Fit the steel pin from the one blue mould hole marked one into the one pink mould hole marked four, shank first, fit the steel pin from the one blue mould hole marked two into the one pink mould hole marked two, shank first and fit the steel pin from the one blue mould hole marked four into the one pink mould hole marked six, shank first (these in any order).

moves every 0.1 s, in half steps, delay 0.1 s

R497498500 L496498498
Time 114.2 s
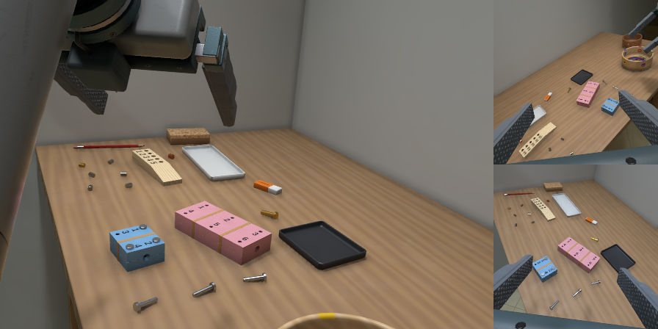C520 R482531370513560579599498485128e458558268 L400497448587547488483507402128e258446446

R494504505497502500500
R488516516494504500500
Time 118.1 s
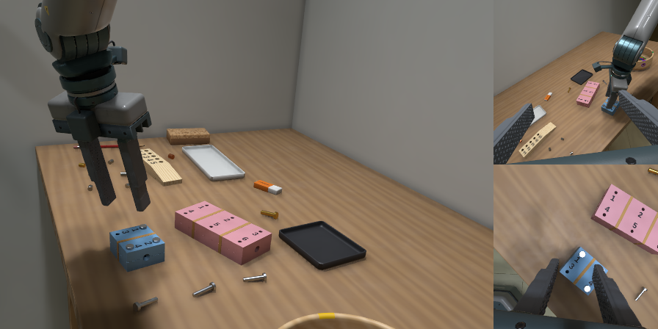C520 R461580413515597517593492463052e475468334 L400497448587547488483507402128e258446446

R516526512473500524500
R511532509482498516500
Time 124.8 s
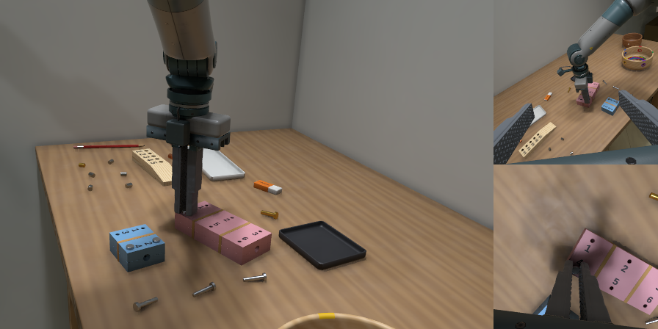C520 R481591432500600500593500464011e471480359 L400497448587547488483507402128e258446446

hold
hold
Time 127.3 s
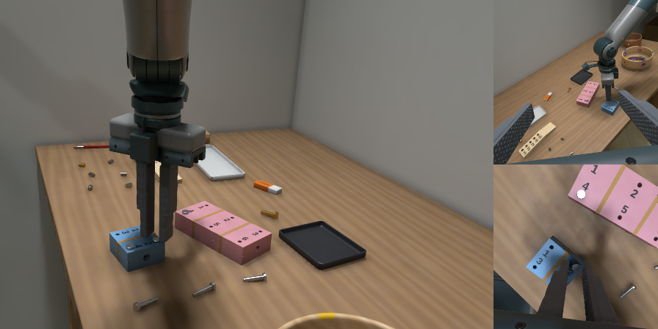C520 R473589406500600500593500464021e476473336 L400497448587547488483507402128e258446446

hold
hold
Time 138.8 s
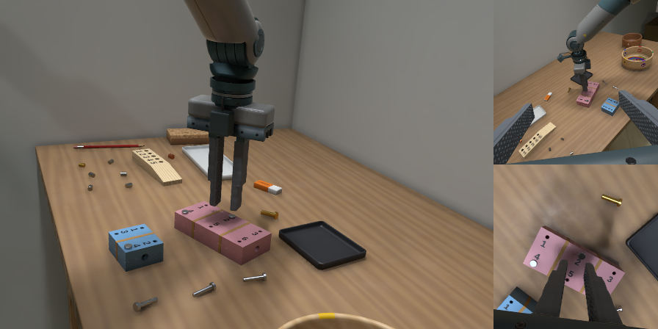C520 R496584427500600500593500464026e466471362 L400497448587547488483507402128e258446446

R407492425e510456435
R405496423e505460442
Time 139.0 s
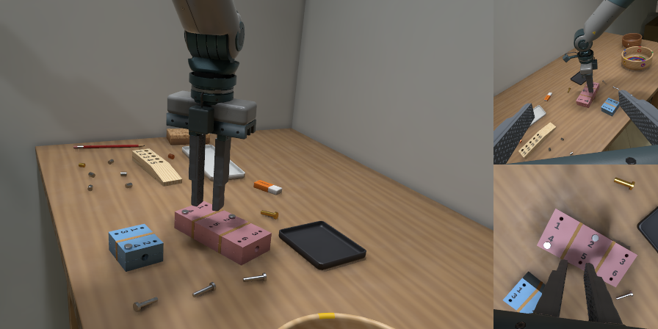C520 R489582420500600500593500464026e466465356 L400497448587547488483507402128e258446446

R404498422e508468442
R405500423e506474449
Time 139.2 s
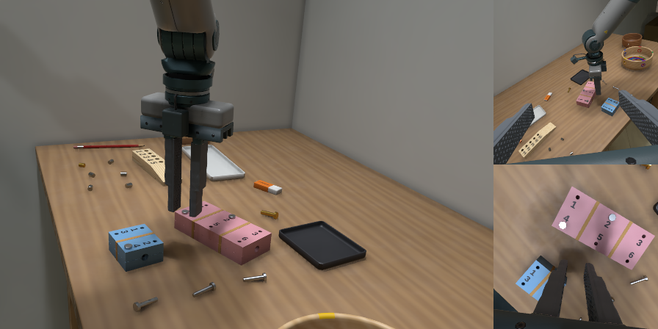C520 R480582414501600501593500464026e467461350 L400497448587547488483507402128e258446446

R414508430e502482463
R426518440e506496476
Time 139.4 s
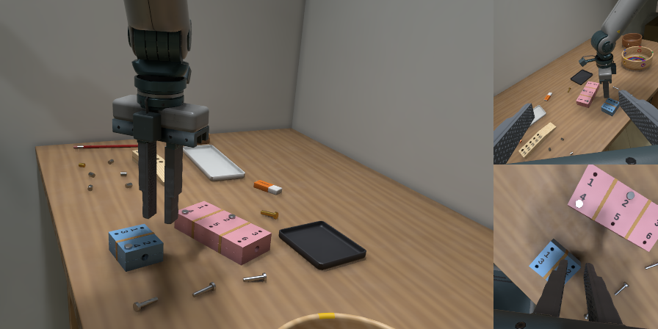C520 R472582407501600501593500464026e467457345 L400497448587547488483507402128e258446446

R449528460e513520488
R472532477 L497498500
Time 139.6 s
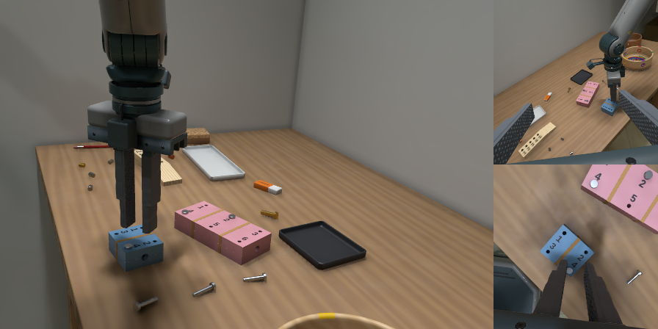C520 R466584402501600500593500464026e467456342 L400497448587547488483507402128e258446446

R489524491
hold
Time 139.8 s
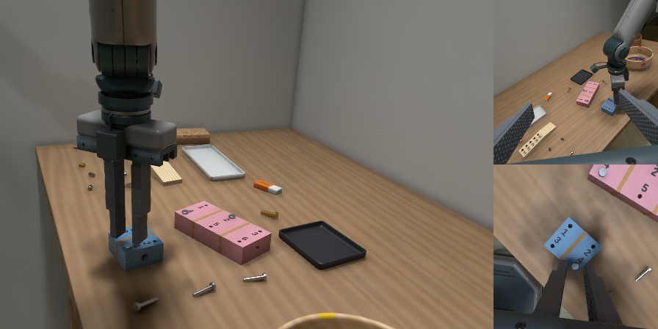C520 R464588400500600500593500464026e469458341 L400497448587547488483507402128e258446446

hold
hold
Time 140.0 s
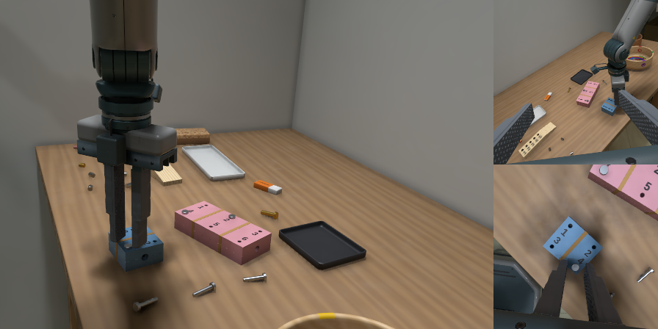C520 R464589400500600500593500464026e469459342 L400497448587547488483507402128e258446446

hold
R499502499500500500495
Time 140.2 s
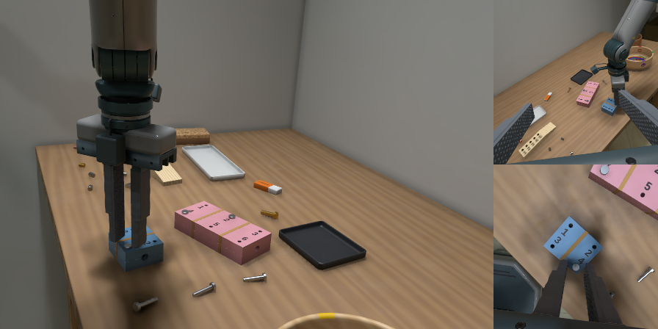C520 R464588400500600500593500464026e469459342 L400497448587547488483507402128e258446446

R497508500
R497510500
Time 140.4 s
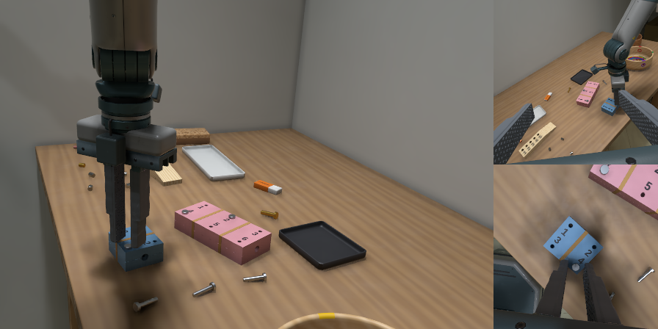C520 R464589400500600500593500464021e469459342 L400497448587547488483507402128e258446446

R497510500
hold
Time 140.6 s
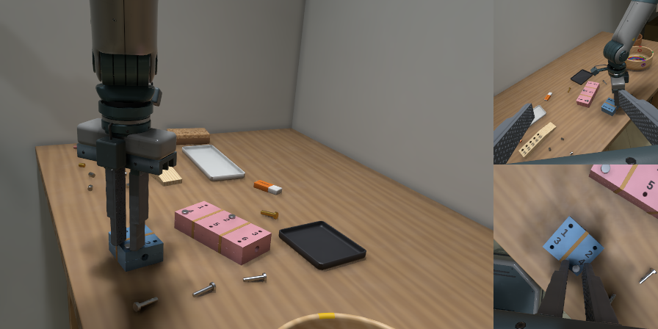C520 R464590400500600500593500464021e469460342 L400497448587547488483507402128e258446446

hold
hold
